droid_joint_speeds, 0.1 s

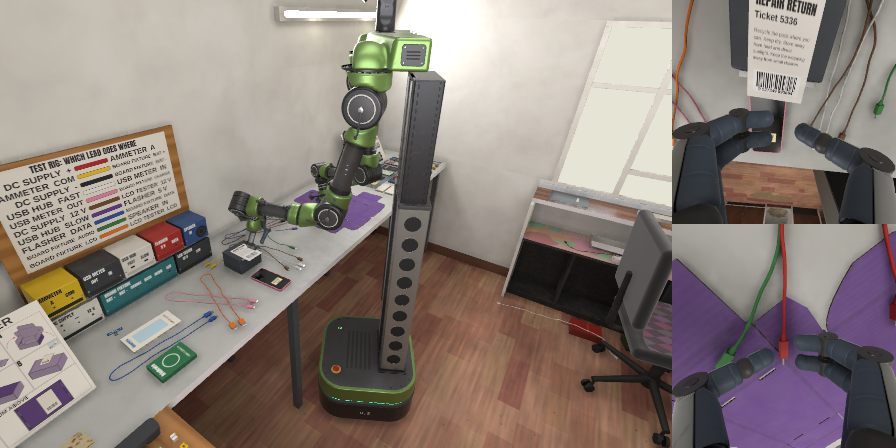R joints 44 -12 93 5 -108 16, 275 -414 830, 8 -21 -98, 50 -84 22, 19, tips 0 -18 128, 12 18 130, -12 18 131. L joints -9 9 85 39 -104 79, 485 87 925, 0 1 -100, -45 -89 -1, 21, tips 0 19 130, 12 -19 130, -12 -19 131. Torso joints 787. Base. Camera 85 1298 1757, 6 -86 -50, -100 -8 2

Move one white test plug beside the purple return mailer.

[-0.63, -0.29, 0.39, 0.54, -0.03, 1.09, 0.83, 0.000, -0.005, 0.013, 0.000, 0.000, 0.000, 0.000, 0.000, 0.000, 0.00, 0.03, -0.03, -0.02, -0.01, 0.01, 0.83, 0.000, 0.000, 0.000, 0.000, 0.000, 0.000, 0.000, 0.000, 0.000, 0.000, 0.000, 0.000, 0.00]
